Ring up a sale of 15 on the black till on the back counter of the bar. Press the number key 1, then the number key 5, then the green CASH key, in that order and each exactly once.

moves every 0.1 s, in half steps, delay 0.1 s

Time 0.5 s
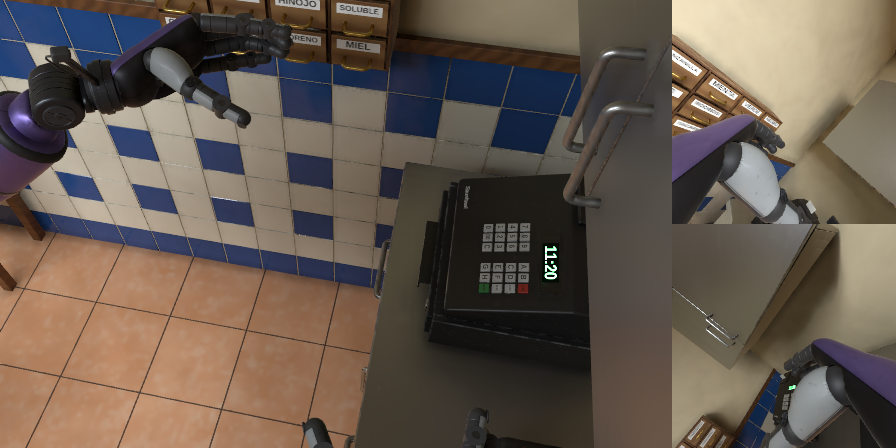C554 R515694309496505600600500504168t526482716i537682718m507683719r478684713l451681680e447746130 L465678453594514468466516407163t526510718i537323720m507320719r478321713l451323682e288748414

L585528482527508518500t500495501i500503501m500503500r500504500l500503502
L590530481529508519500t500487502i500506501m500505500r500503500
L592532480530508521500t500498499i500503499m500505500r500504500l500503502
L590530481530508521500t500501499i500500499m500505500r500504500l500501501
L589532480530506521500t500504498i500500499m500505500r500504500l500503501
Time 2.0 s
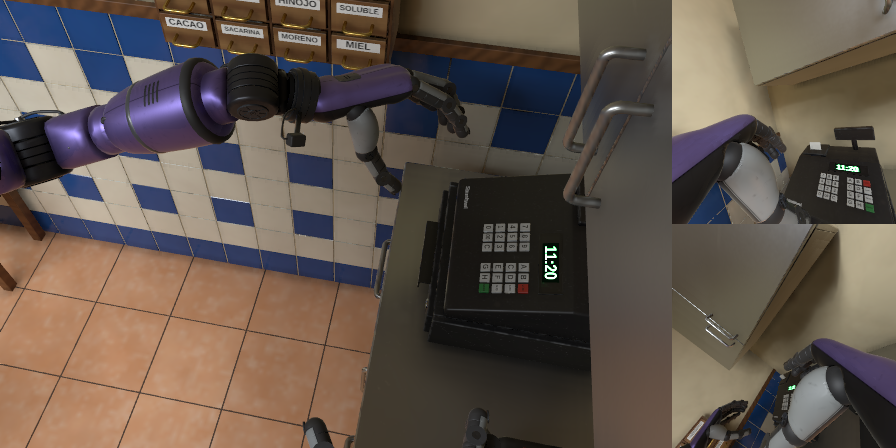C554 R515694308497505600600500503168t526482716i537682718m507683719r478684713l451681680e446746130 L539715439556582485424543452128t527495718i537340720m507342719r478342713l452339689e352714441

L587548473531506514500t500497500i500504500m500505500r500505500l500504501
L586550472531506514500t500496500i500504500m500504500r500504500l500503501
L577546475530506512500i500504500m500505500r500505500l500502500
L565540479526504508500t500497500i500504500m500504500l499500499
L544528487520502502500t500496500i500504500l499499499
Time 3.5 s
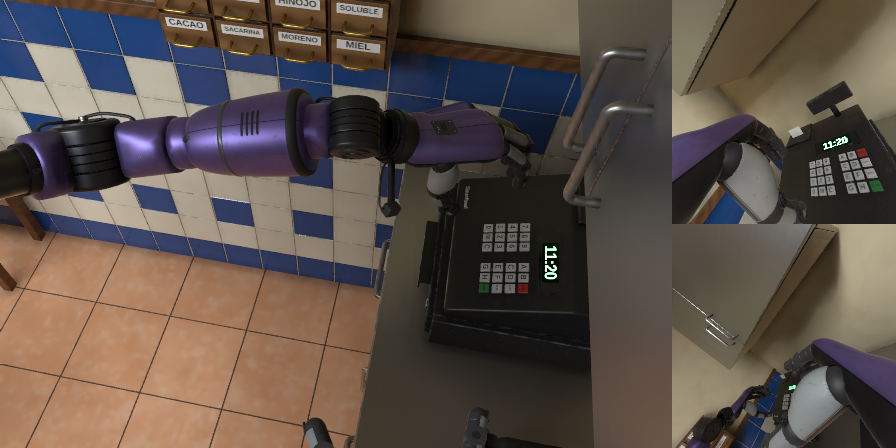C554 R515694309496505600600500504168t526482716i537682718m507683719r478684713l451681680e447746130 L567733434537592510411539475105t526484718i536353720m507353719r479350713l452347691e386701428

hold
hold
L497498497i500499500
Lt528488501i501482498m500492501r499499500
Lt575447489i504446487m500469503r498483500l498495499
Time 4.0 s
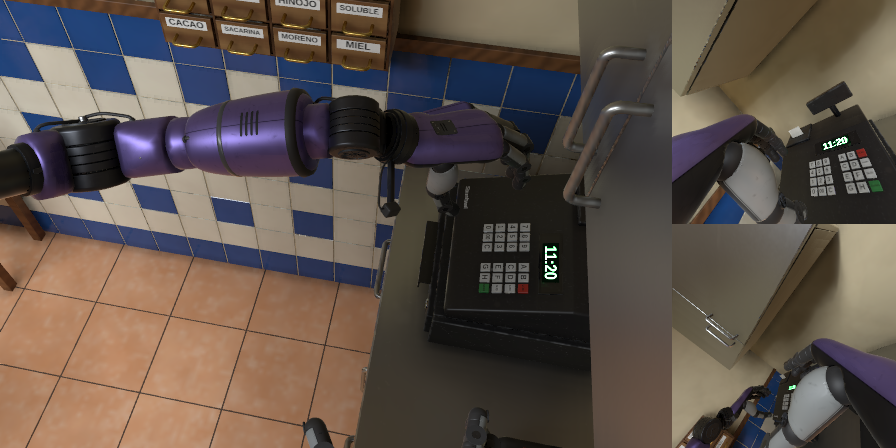C554 R515694309496505600600500504168t526482716i537682718m507683719r478684713l451681680e447746130 L567733434537592510411539475107t534482719i537347719m507350720r478350713l452347691e386701428

Lt593405460i507425471m500425492r496444492l493481493
Lt559379430i508430462m500403467r494427480l484455476
Lt496387423i506458471m501421459r493425462l482448464
Lt471430452i503483486r495455468l488465472
Lt482476484i501490490m501493492r498486488
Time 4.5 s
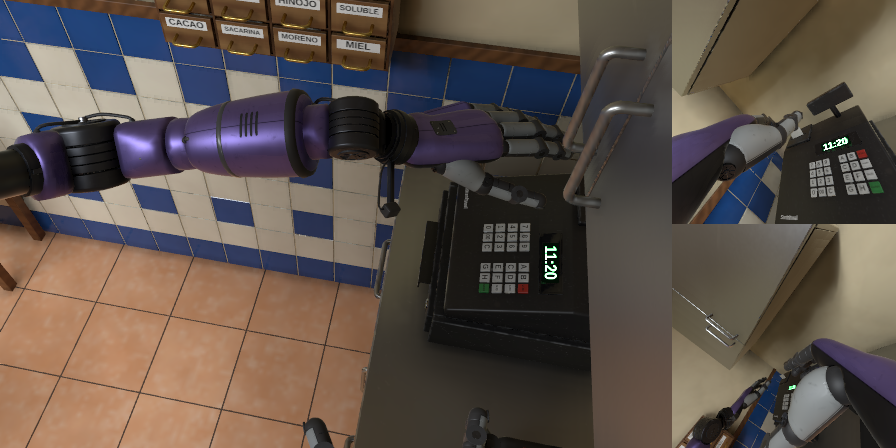C554 R515694309496505600600500504168t526482716i537682718m507683719r478684713l451681680e447746130 L567733434538592510412539475060t618334638i546257679m507238686r470259683l433295660e386701428

Lt495502504i494512512m499517513r500505504l498494493
Lt496527519i484563542m498573536r502543528l500510508
Lt479550523i484622549m500653508r507629521l509572530
Lt458569511i491628526m504659441r512662455l525632499
Lt445568490i500592500m505596413r510613416l527619447
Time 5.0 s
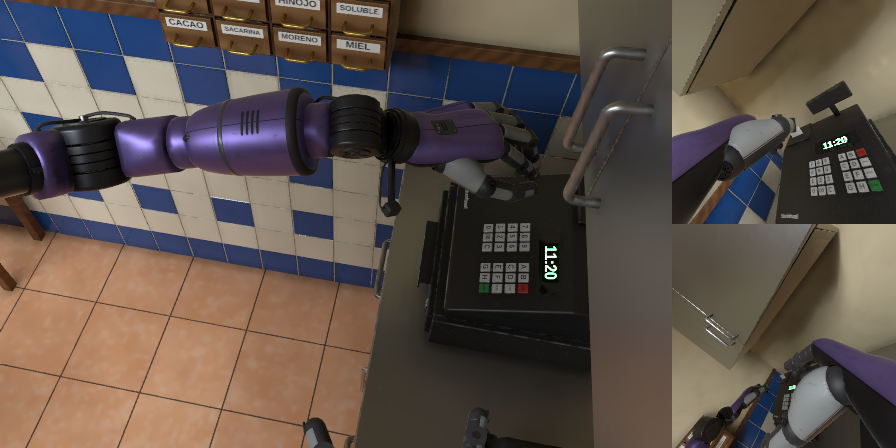C554 R515694309496505600600500504168t526482716i537682718m507683719r478684713l451681680e447746130 L566733434536593510411538475000t588360655i529349725m507367710r474355708l440338680e387700428

Lt461545486i502543493m503527441r505537423l507563427
Lt480523494i501515496r501504469l508513455
Lt493505496i501509497m500501496r500501490l505500486
Lt497503498l502499496
Lt497503498r500500499l502499498
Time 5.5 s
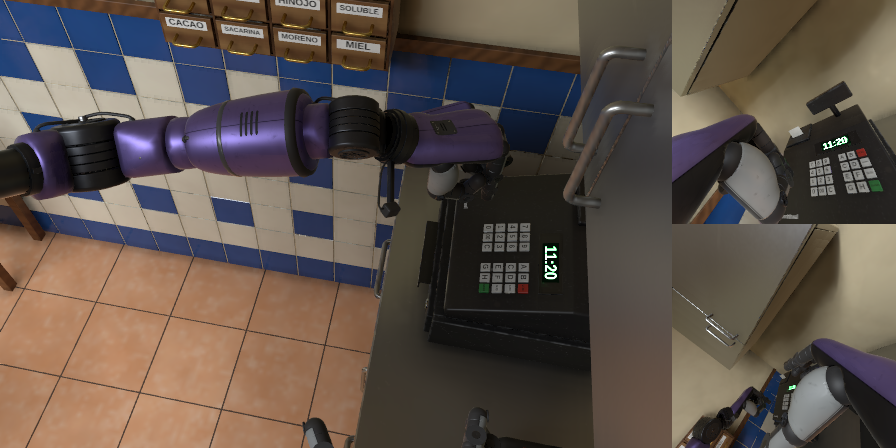C554 R515694309496505600600500504168t526482716i537682718m507683719r478684713l451681680e447746130 L567733434537592510411539475000t541421642i530414718m511424631r482429616l460433606e386701428

R496498499
Lt498500500
Lt498499500
L497500497
L506508497
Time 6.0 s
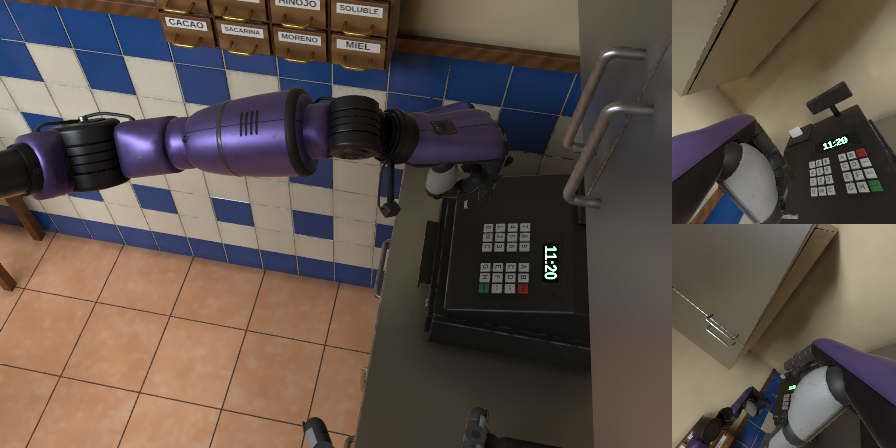C554 R515694309496505600600500504168t526482716i537682718m507683719r478684713l451681680e447746130 L567733434537592510411539475000t537423641i531419717m511424630r482430616l461432605e386701428

L516520498
L528538497
L535552495e553490454
L531554494
L520546497
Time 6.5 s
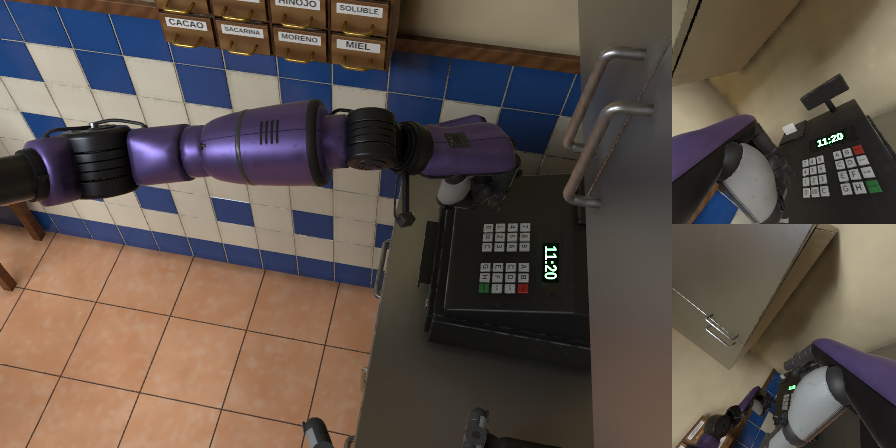C554 R515694309497505600600500503168t526482716i537682718m507683719r478684713l451681680e447746130 L574743433536593509410537475000t537423641i531419717m511424630r482430615l461432605e392700423

L510534496
L506530497
L506524494
L506522494
L503518494
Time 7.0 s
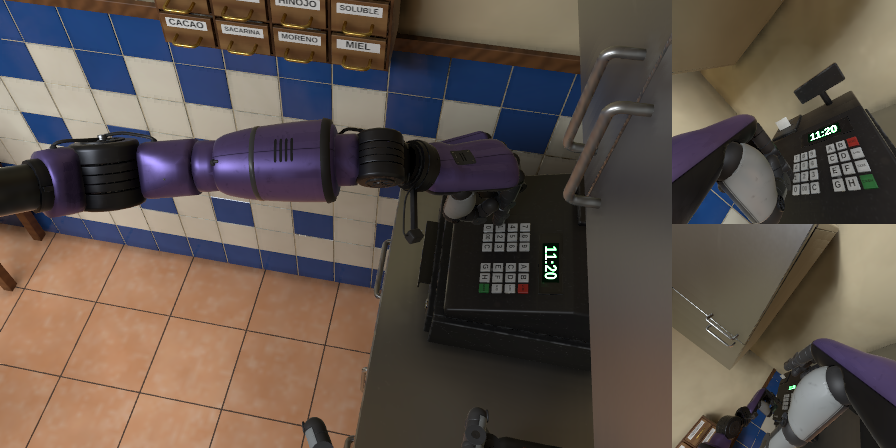C554 R515694309496505600600500504168t526482716i537682718m507683719r478684713l451681680e447746130 L578753433537593510411538475000t537423641i531419717m511424630r482430615l461432605e395702418

L497514497
L494506497
Li499496501
hold
Li499495502
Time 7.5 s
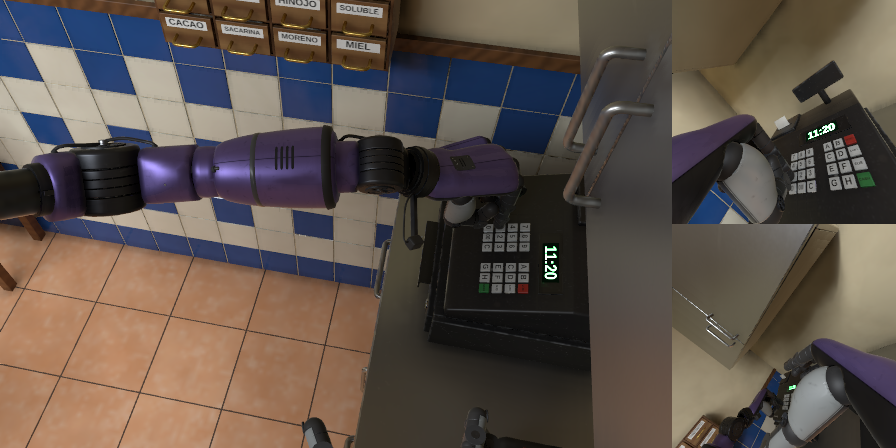C554 R515694309496505600600500504168t526482716i537682718m507683719r478684713l451681680e447746130 L578754433538592510411539475000t537423641i531419717m511424630r482430615l461432605e395704417

hold
L493494499i499494502
L492482500
L494472494
L498470484i500501500
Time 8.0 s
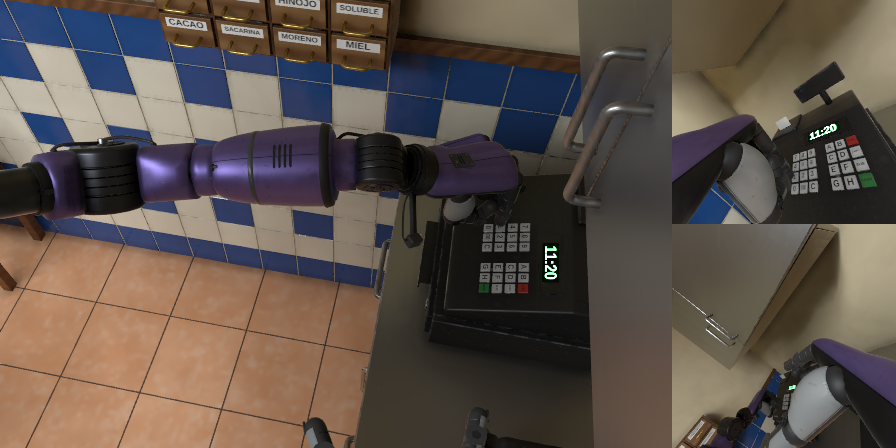C554 R515694309496505600600500504168t526482716i537682718m507683719r478684713l451681680e447746130 L577752433538592511412539475000t537423641i530414719m511424630r482430615l461432605e394704418

L507476473
L515484467i500502499
L516498469
L512510479
L507516484i500501500
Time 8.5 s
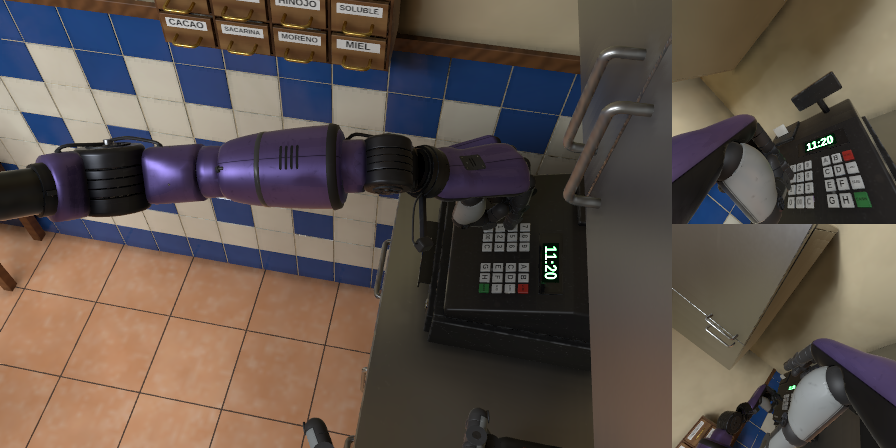C554 R515694308496505600600500504168t526482716i537682718m507683719r478684713l451681680e447746130 L581749427537592510411538475000t537423640i530416718m511424630r482430615l461432605e398702415

L503516491
L500516494i500501500
L500514494
L497508497i500499500
L496508496
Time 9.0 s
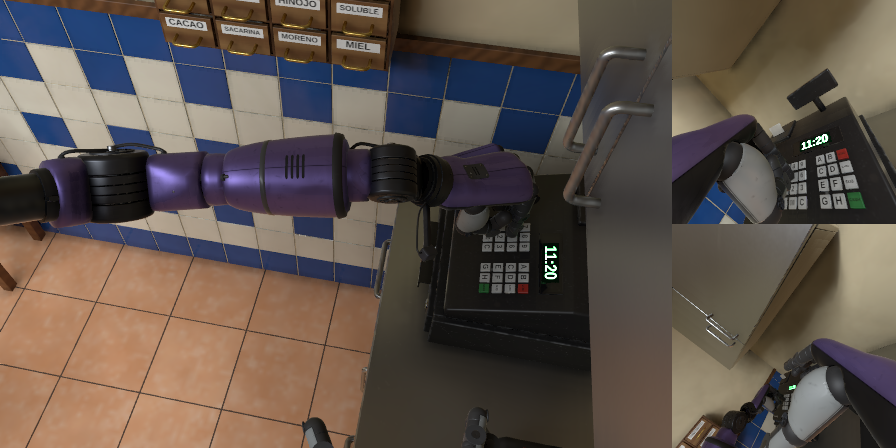C554 R515693309496505600600500504168t526482716i537682718m507683719r478684713l451681680e447746130 L582752426537592510411539475000t537423640i530418717m511424630r482430615l461432605e400703412

hold
Li499496501
hold
L493494496i499495502e527472484
L487478496
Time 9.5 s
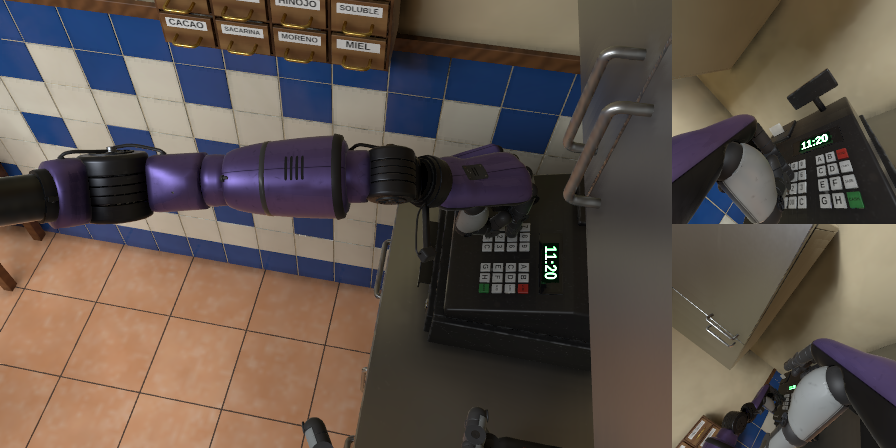C554 R515694309496505600600500504168t526482716i537682718m507683719r478684713l451681680e447746130 L582753426538592510411539475000t537423640i530418717m511424630r482430615l461432605e400703412

L477468486501502501500
L466468472500504503500i500501500
L455476451499506501500
L451484433499510501500i500503499
L448502425499510504500
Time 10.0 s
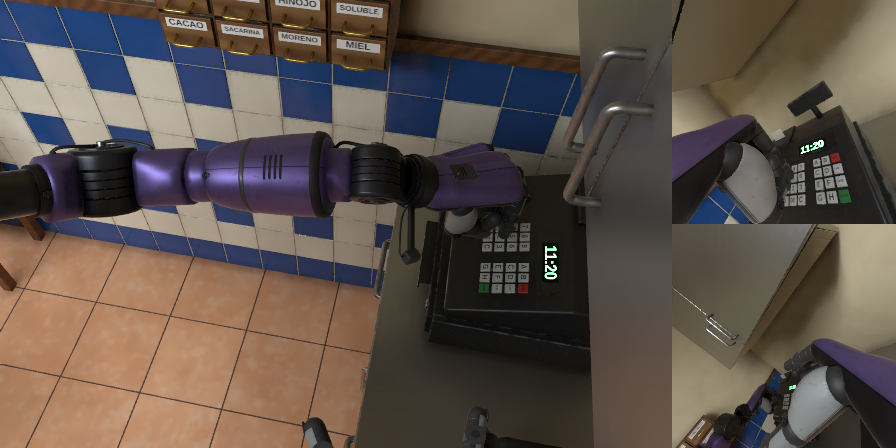C554 R515694309496505600600500504168t526482716i537682718m507683719r478684713l451681680e447746130 L575746419539591510411541477000t537423640i530417718m511424630r482430615l461432605e393705417

L451514422499512504500i500499500e493512499
L459524430497510506500
L469528443497508506500
L482530461497508506500
L492530473
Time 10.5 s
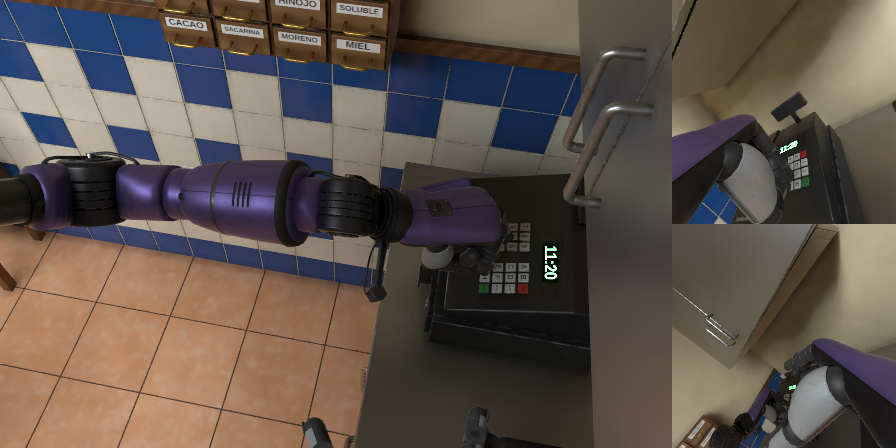C554 R515694309496505600600500504168t526482716i537682718m507683719r478684713l451681680e447746130 L565750401540591508410541484000t537423640i531419717m511424630r482430615l461432605e385714419

L498526487
L501520493
L501514496
L499512496
L497508497
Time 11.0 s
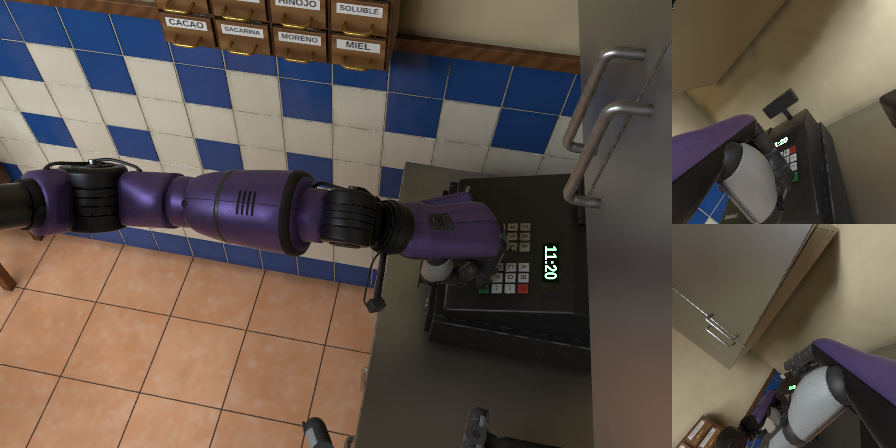C554 R515694309496505600600500504168t526482716i537682718m507683719r478684713l451681680e447746130 L565756399538592506409539485000t537423640i531419717m511424630r482430615l461432605e385716417

Li499496501
hold
Li499495502
L497504497
L493490499i499494502
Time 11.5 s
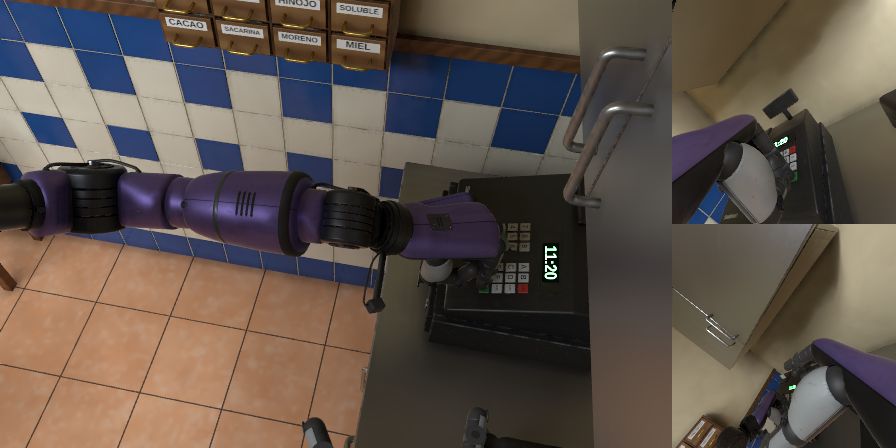C554 R515694309496505600600500504168t526482716i537682718m507683719r478684713l451681680e447746130 L565756399539592506409539485000t537423640i530418717m511424630r482430615l461432605e385717417

L489470500
L476444502
L462426499i500501500e503468525
L441418498i500503499e491470536
L425418497e481474540
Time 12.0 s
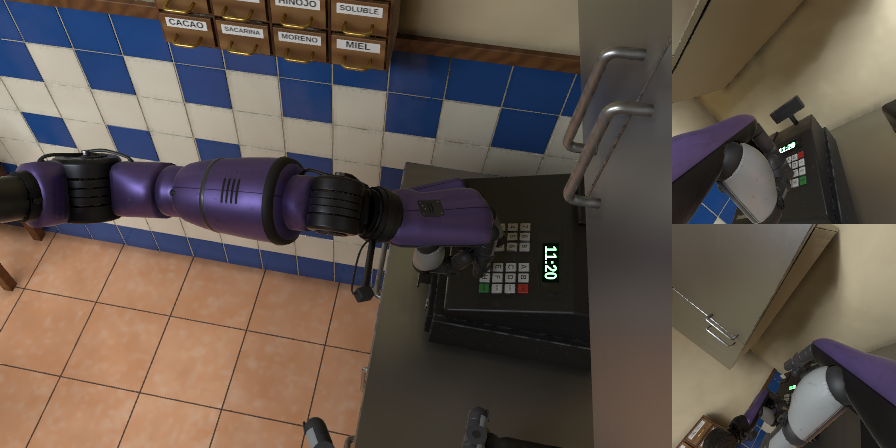C554 R515694309496505600600500504168t526482716i537682718m507683719r478684713l451681680e447746130 L559744399540592507410540485000t537423640i530414719m511424630r482430615l461432605e382715421

L409430493e471482542
L405442492
L415458490
L433470491
L463488495
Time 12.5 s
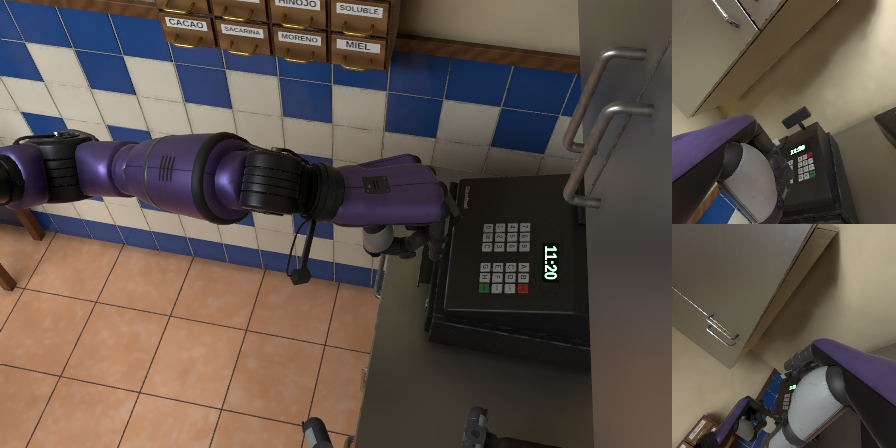C554 R515693309496505600600500504168t526482716i537682718m507683719r478684713l451681680e447746130 L535727397541591507410542485000t537423640i530416718m511424630r482430615l461432605e367715433

L489496497
hold
hold
hold
hold
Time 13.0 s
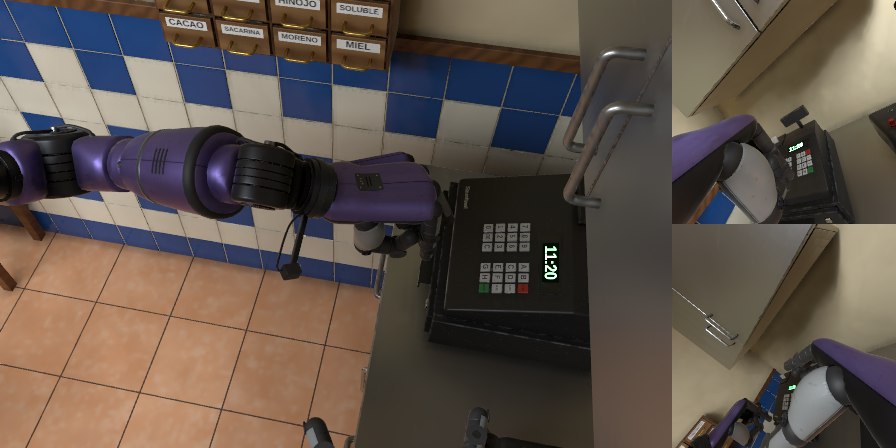C554 R515694309496505600600500504168t526482716i537682718m507683719r478684713l451681680e447746130 L534728397538592506409539485000t537423640i530416718m511424630r482430615l461432605e367713434

L496496499
hold
hold
L496498499
hold
